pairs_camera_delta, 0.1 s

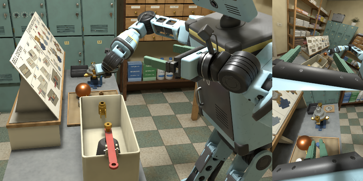R -187 -82 1610, -36 30 88, 89 -18 43, 12. L 72 -94 787, -73 -26 63, 68 -34 65, 110. Base. Camera 798, 3 -90 -44

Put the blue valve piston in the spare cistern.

R: position x=+6 y=-5 z=-65 rotation rx=+0.3 ry=-9.2 rz=-4.5 grip=-12 | L: position x=+0 y=+0 z=+0 | base forward=+0 left=+0 turn_left=+0.0
